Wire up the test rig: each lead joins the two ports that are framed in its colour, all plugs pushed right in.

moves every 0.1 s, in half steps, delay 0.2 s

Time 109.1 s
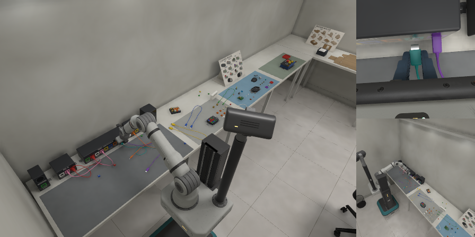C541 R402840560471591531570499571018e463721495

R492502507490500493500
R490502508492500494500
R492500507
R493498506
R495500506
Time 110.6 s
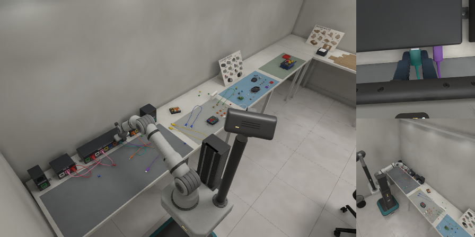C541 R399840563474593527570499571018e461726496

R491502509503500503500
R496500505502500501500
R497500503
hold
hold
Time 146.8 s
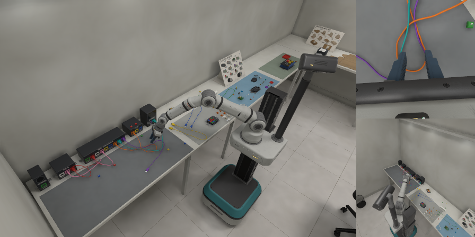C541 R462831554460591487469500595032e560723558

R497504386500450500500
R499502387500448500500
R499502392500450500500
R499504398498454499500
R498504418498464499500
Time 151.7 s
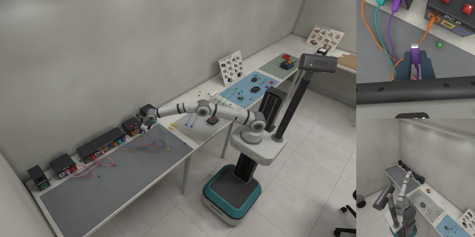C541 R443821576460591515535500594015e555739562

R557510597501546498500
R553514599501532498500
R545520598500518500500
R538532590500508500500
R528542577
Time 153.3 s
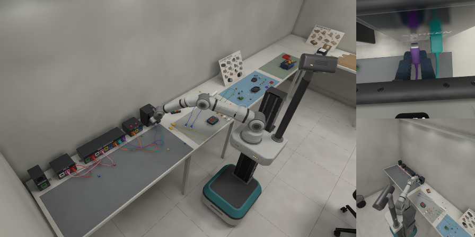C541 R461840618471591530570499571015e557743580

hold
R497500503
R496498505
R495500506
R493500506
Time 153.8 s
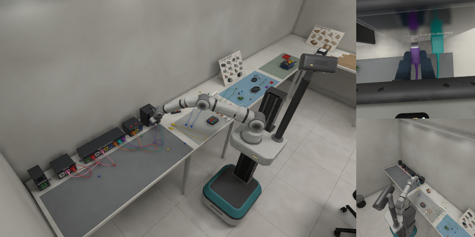C541 R460841618471591530570499571015e557745580

R495500506
R494500508
R494498508
R495498506
R496500505501500503500
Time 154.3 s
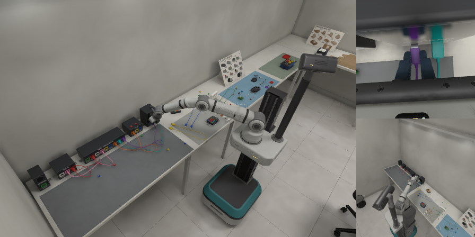C541 R459841620471591530570499571015e557748580

R496500505
hold
hold
R492500507
R488500512503500503500
R484502517505500504500
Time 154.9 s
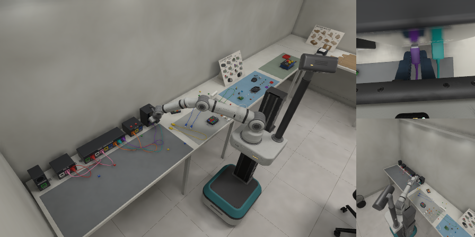C541 R459841620470591530570499571015e557748581

R483502518505500504500
R487502514
hold
R491500509501500503500
R498498504499500502500
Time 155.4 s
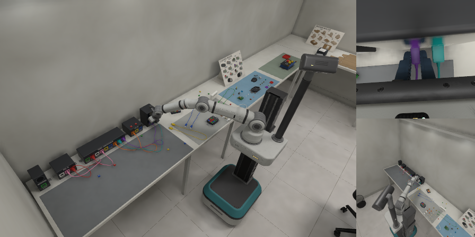C541 R458841621471590531571499571015e556751581

hold
hold
R499498502502500501500
hold
hold
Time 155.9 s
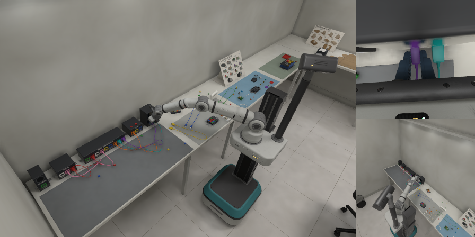C541 R458841621470591530571500571015e557749581

R500498500
R503498499500500500510
R503498499500500500509
hold
hold
R501496498
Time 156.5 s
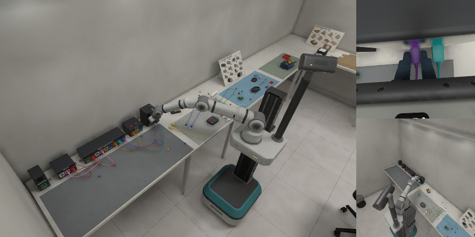C541 R458841621470591530571499571021e557749581

R504476495
R511452494500498500500
R530434501500492500500
R554428512500486500504
R575430524498478499500
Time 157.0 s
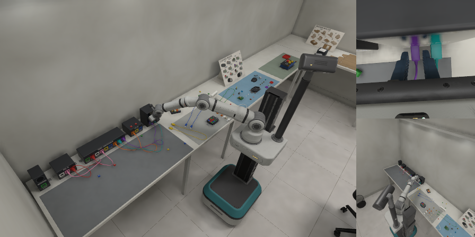C541 R460835620470590530570499572024e559738581

R587442531499472497506
R592452538501470498500
R595456542500468500500
R595454542500468500500
R598456541499468497504
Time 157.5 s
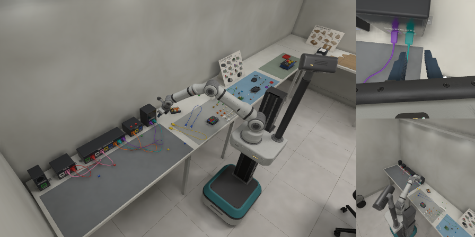C541 R478820626465591524555499584030e570715585

R600464537499468497500
R603470534500468500500
R607478532500468500500
R609486526501468498503
R610496520501468498500
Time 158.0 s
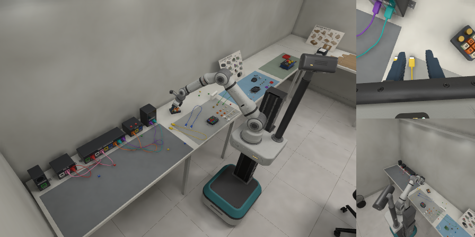C541 R503810636459590513529500596034e588697593

R611500516501468498500
R614506515498468499500
R615510513498470499500
R615516509501470498500
R614516506501470498500
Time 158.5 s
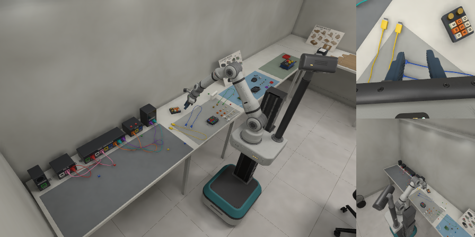C541 R535809642457590499499500600037e606687600

R612520505501470498500
R614522506500472500503
R613526504500472500500
R614528502501474498500
R612530501499474497500
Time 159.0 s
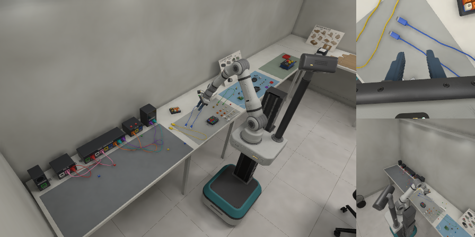C541 R562813644458590490476499597040e617685605

R613530499499474497500
R612532501500474500500
R613534499500474500500
R611536498501474498500
R610536496499476497500
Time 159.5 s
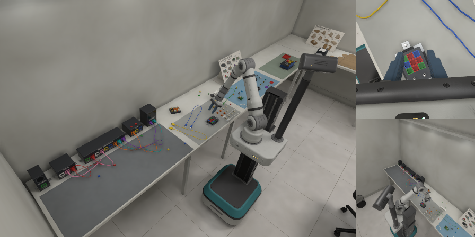C541 R594822644462590480452499588040e632687616

R608536495499476497500
R603534497501478498500
R582528498501482498500
R558520498501486498500
R529510498
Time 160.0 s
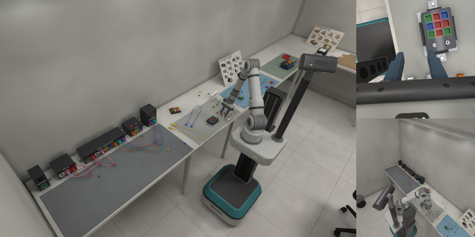C541 R621831643467590473435499576040e646692624

R509504500
R500500500
hold
hold
B494500500
B484500499
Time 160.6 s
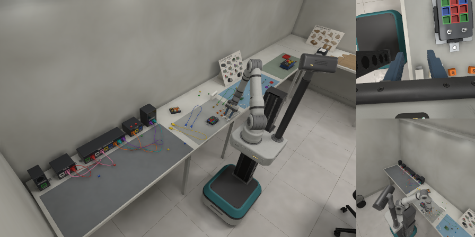C541 R627833643469591471431500573040e648693625

B474500498
B467500497
B465500496
B468500496
B475500495
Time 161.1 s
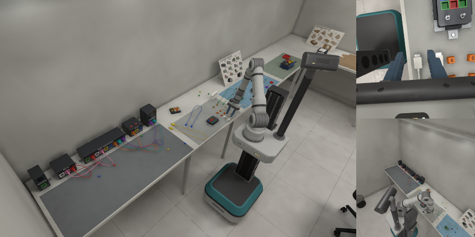C541 R633833650469591471431500573040e655693632

B485501496
R497500497500500500500
hold
hold
hold
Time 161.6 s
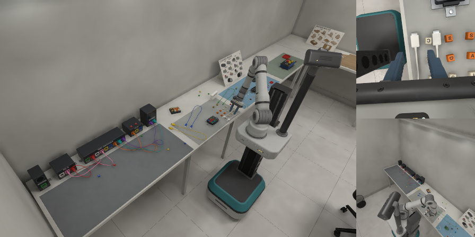C541 R641833658469591471432500573040e662694640

R494516493500500500484 B500500500
R485532484500498500500
R482544483
R482544483
R483542484500498500500
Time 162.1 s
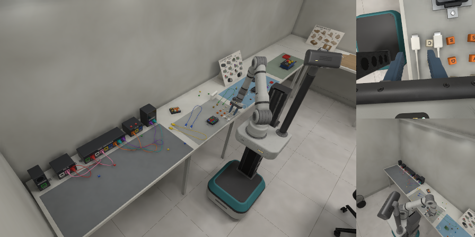C541 R639837656469591471431500573035e660697643

R486540487
R491536491
R495532496
R499522497
R498514499
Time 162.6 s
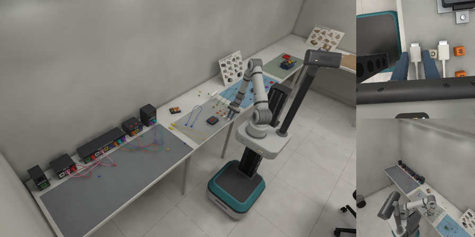C541 R636847653470591471431500572024e657705649

R500506500
R500506500500500500476
hold
hold
hold
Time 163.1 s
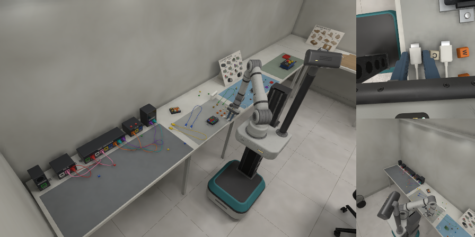C541 R636849653469590470431500572020e657706650

hold
hold
R500484504
R502458510
R507430519
R511414529
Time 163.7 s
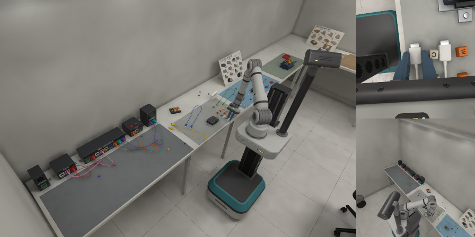C541 R636846654469591471431500572019e658703648

R514404542500502500500
R516402547
R518400548
R517400550500502500500
R517400550
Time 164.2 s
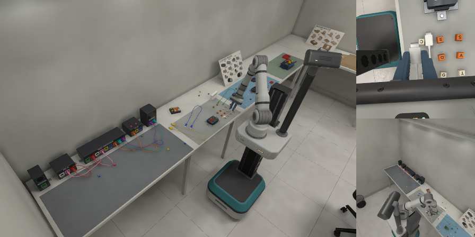C541 R640822664469591471431500573019e662688635

R517400550499502502500
R515400549497504501500
R512398545497506503500
R508396539497508503500
R502392534496512505500
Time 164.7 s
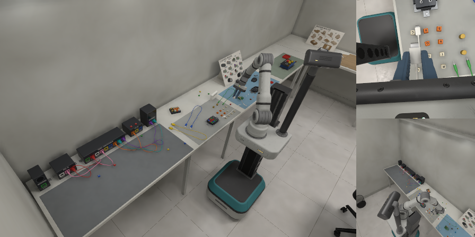C541 R644795676467590471434500575019e665680625

R496390529494516508500
R492390523492520512500
R486388516491526514500
R477386507490530517500
R469388496491534520500
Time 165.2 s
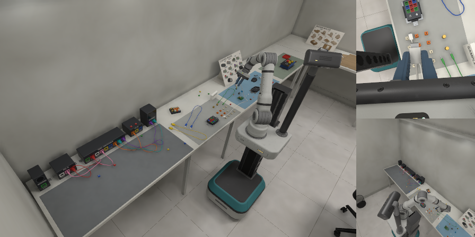C541 R643767683456586473447500585019e667675616

R465390490489538524500
R457390483490542526500
R453392478491544529500
R451394477495544526500
R452394480498544523500
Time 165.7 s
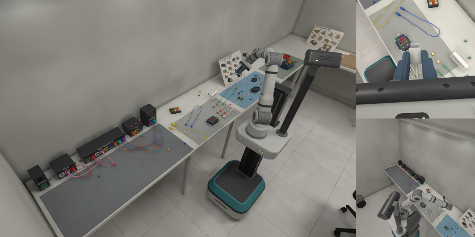C541 R633738680432572485479500598019e668668601

R453394483500542520500
R454394485501540516500
R457396489501538512500
R459394490501538507500
R459394492500536504500
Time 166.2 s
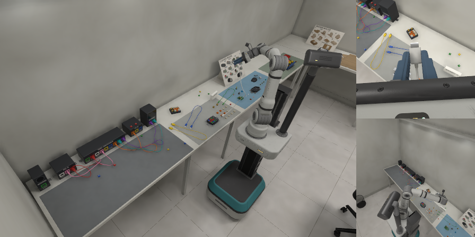C541 R622713676421561510513500599019e667663581

R461394493501534503500
R462396496500532500500
R462396496499532497500
R462394496498532495500
R464394497498530495500
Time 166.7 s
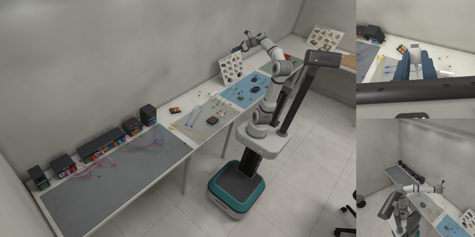C541 R612686674427559534543500591019e666662564

R465398499496528494500
R467406500494526495500
R474426499494522495500
R483448499495516496500
R492472498
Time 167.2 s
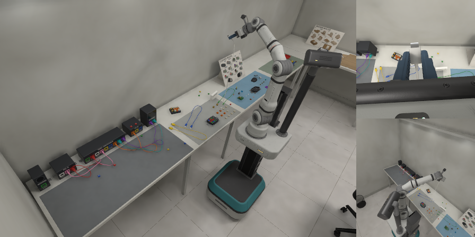C541 R603659674443566549565500576019e666662567

R497490501500502500500
hold
hold
hold
hold
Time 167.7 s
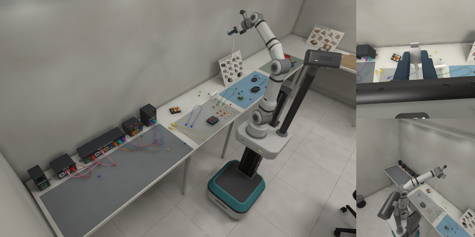C541 R602656674445566551568500573019e665662569

hold
hold
hold
hold
hold
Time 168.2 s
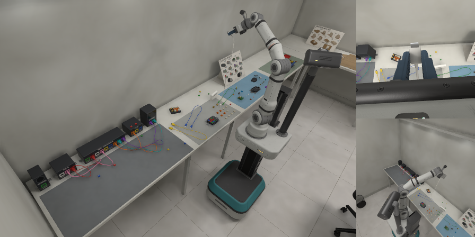C541 R602656674445566551568500574019e665662569

hold
hold
hold
hold
hold
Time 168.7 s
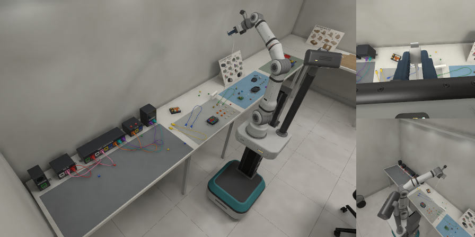C541 R602656674445566551568500574019e665662569

hold
hold
hold
hold
B501500500
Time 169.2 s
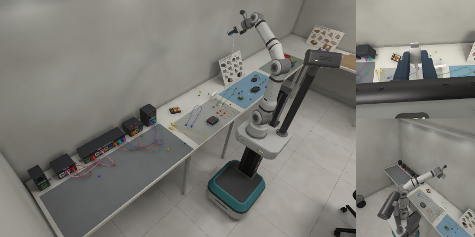C541 R602656674445566551568500574019e665662569

B503500500
B506500500
B510500500
B513500500
B516500500
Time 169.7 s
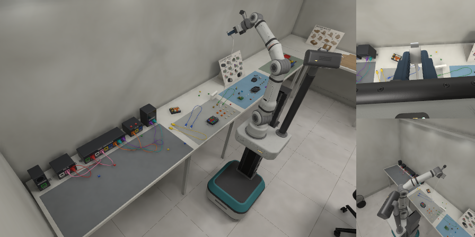C541 R600656672445566551568500574019e663662568

B519500499
B522500499
B526500499
B529500499
B532500498
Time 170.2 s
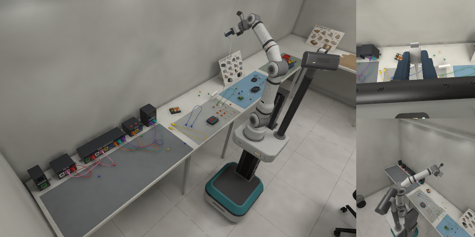C541 R593656665445566551568500574019e656662560

B534500498
B537500498
B540500497
B543500497
B545499496
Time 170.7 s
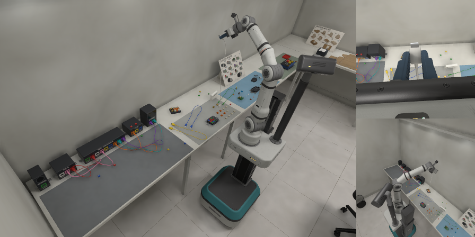C541 R580656652445566551568500574019e643662547

B547499496
B549499497
B551500497
B553499497
B555499496
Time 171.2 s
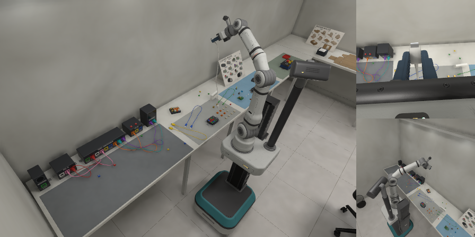C541 R563656634445566551568500573019e626662530

B557499497
B558500498
B560500498
B561500497
B561500497
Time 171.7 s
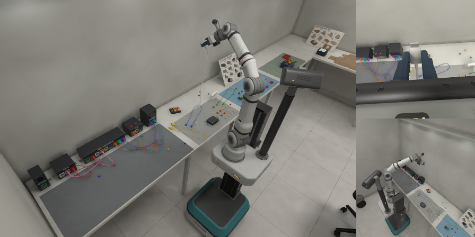C541 R543656614446566551568500573019e605662509

B562500497
B563500497
B564499496
B564499496
B564499497
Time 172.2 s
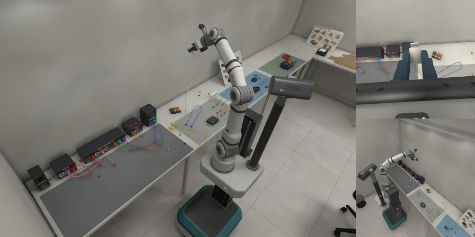C541 R520656591446566552569500573019e582662486

B564500498
B563500497
B563500497
B563499497
B562500497
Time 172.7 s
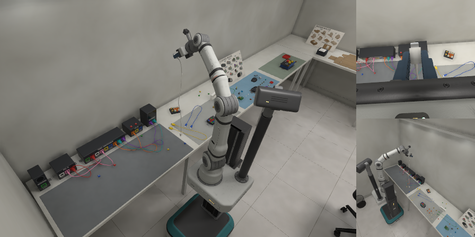C541 R499656570446566552569500572019e563662467

B561500498
B560500498
B558500497
B557500497
B556500497
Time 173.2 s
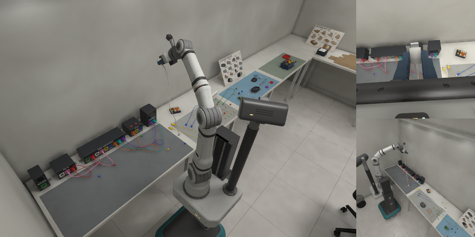C541 R475656546446566552569500572019e536662441

B554499497
B552499496
B550499497
B548499498
B546500499
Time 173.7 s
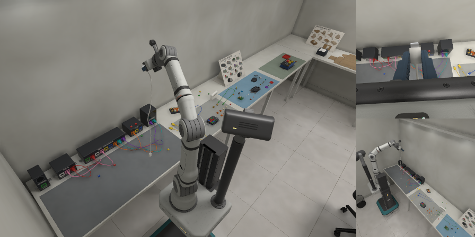C541 R456656528447566553570500571019e516662422

B543500499
B541500499
B538500499
B535500499
B533500499
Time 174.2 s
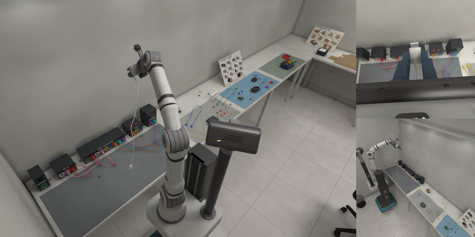C541 R440656513447566553570500571019e500662406

B530500498
B527500498
B524500498
B521500498
B517500498
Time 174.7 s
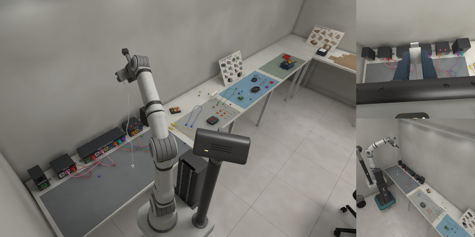C541 R429656502447566553570500571019e489662396

B514500498
B511500498
B507500498
B504500498
hold
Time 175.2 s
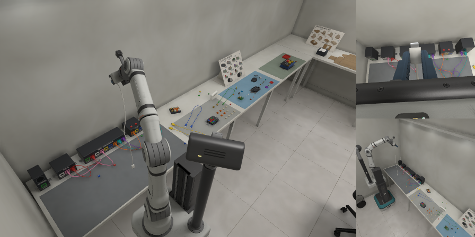C541 R424656497447566553570500571019e484662391

hold
hold
hold
B500500500
hold
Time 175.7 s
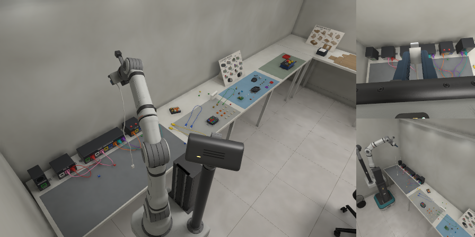C541 R424656497447566553570500571019e484662391

hold
hold
hold
R488520497
R474542495499500497500
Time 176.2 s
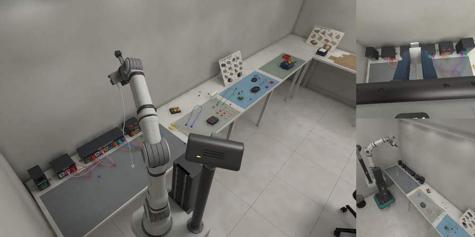C541 R424656497447566553570500571019e484662391

R459568490497500497500
R448584489495500496500
R444594487495500496500
R442594487494500495500
R442596487494500495500
